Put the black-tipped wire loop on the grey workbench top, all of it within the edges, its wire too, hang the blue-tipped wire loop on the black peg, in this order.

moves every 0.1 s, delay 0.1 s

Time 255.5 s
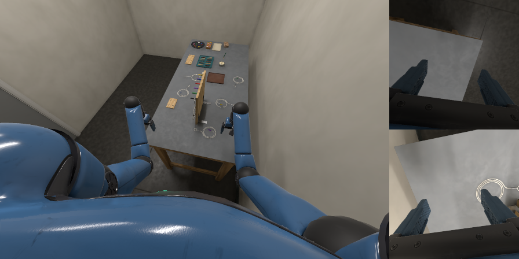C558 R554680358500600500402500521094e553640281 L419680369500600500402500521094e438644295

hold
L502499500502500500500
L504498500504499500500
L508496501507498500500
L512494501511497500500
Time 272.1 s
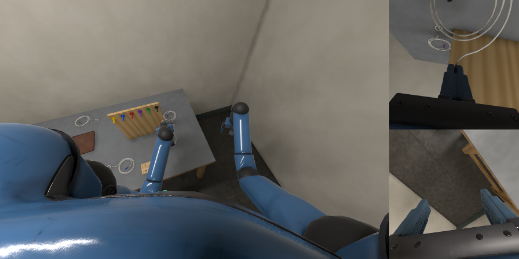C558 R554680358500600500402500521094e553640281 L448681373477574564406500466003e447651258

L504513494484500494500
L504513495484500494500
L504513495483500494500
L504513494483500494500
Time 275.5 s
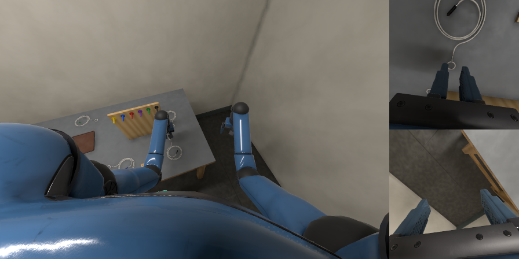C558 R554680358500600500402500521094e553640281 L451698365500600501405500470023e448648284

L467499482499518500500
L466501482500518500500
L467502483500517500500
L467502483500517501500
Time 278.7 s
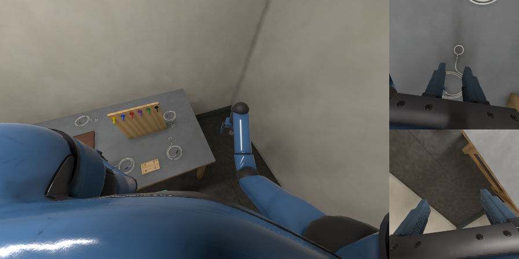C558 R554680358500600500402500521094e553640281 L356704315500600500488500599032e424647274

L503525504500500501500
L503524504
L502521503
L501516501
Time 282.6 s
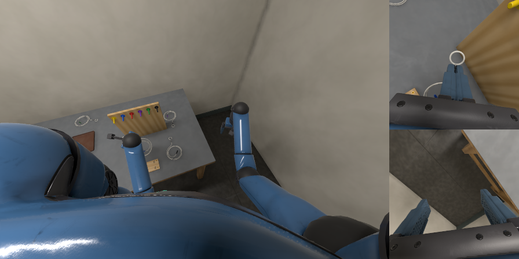C558 R554680358500600500402500521094e553640281 L400672344449575542539476589003e452650246

L527491516507511513500
L526492516508511513500
L526493516508511513500
L525493516508511513500
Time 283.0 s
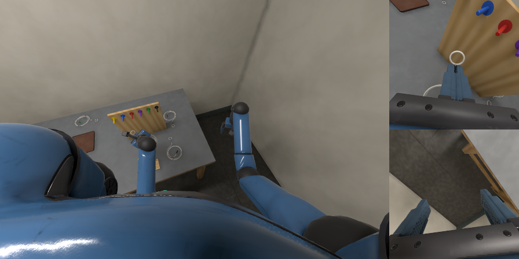C558 R554680358500600500402500521094e553640281 L413668351443558559557477579003e449649239

L524493515508511512500
L525494516508511512500
L525495516508511512500
L524496515508511512500
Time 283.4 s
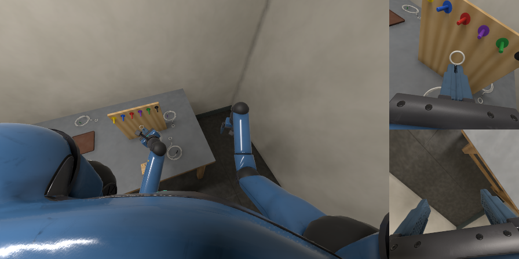C558 R554680358500600500402500521094e553640281 L425665359446536576575481563003e443648236

L523496515508511512500
L524496516508511512500
L524496516509511512500
L523497515509511512500
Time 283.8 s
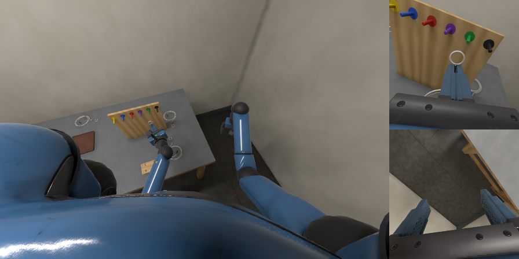C558 R554680358500600500402500521094e553640281 L436664366454516587587490548003e441649238

L522497513508510511500
L519498511506509509500
L514499508504507507500
L509499505503504504500
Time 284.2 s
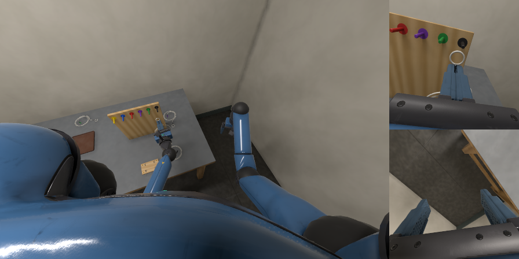C558 R554680358500600500402500521094e553640281 L444663371465502594594499535003e442649240

L504499503502502502500
hold
hold
L500499499
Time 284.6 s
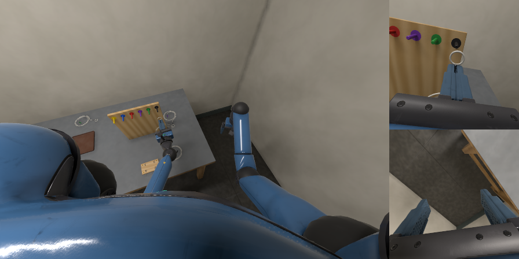C558 R554680358500600500402500521094e553640281 L445663372467500594594500533003e442649241

hold
L498499504
L496498510
L494497515
L492496519
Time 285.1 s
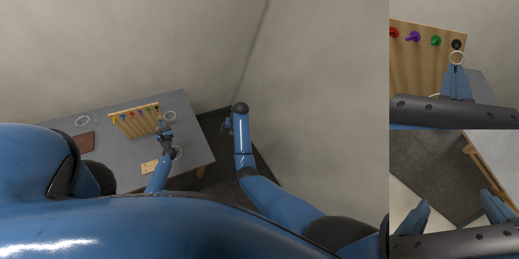C558 R554680358500600500402500521094e553640281 L444662375467500594594500533003e443650244

L493497519
L494499516
L495500514499500500500
L495499514
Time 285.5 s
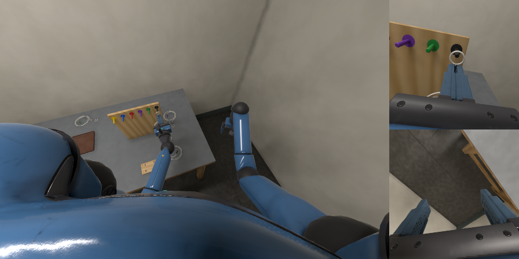C558 R554680358500600500402500521094e553640281 L441661382466500594594500534003e446651250

L495500513
L496501512
L497502509
L497503507500500500532
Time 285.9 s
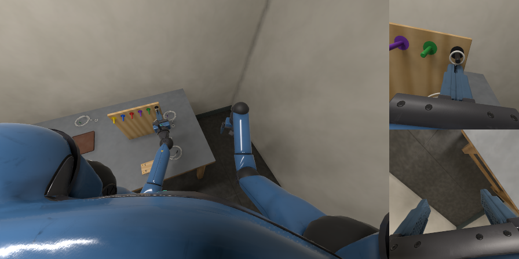C558 R554680358500600500402500521094e553640281 L439662388467500594594500533003e447651255

hold
hold
hold
L500500500
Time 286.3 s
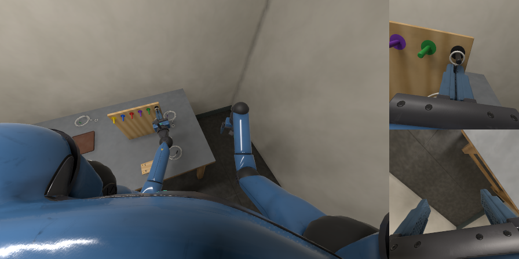C558 R554680358500600500402500521094e553640281 L439662390467500594594500533020e447651256

hold
hold
hold
hold
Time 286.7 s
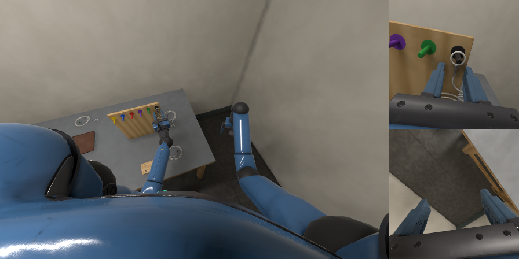C558 R554680358500600500402500521094e553640281 L439663390467500594594500533035e447651256

L503499493
L506499484
L508500476
L510500470501500500500
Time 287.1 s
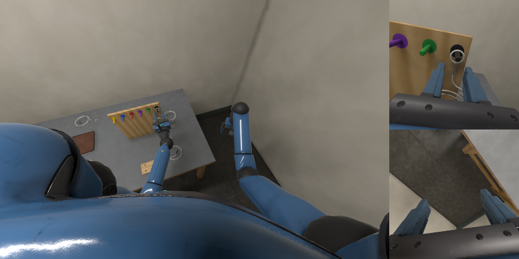C558 R554680358500600500402500521094e553640281 L440662385467500594594500533035e446651250

L513499464
L514499461
L513500462
L512500466
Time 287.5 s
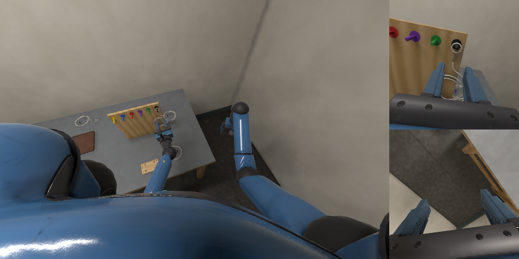C558 R554680358500600500402500521094e553640281 L446663369467500594594500533035e439648237

L509499476
L506500485
L503500493
hold
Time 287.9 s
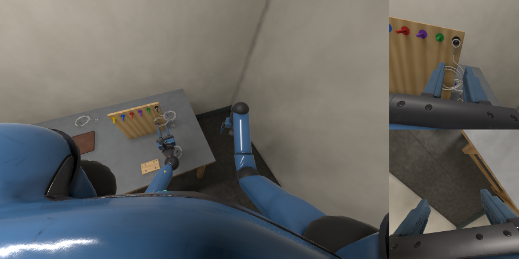C558 R554680358500600500402500521094e554640281 L450663359467500594594500533035e435647233

L500500500
hold
hold
hold
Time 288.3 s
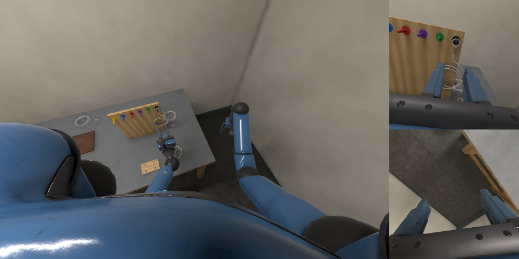C558 R554680358500600500402500521094e553640281 L450663359467500594594500533035e435647233

hold
hold
hold
hold
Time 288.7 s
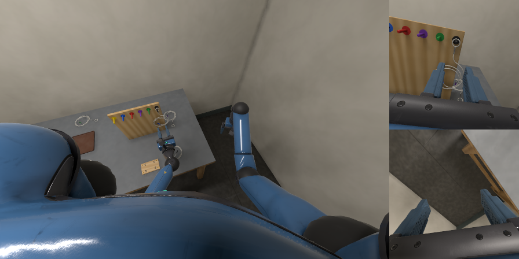C558 R554680358500600500402500521094e553640281 L450663359467500594594500533035e435647233

done
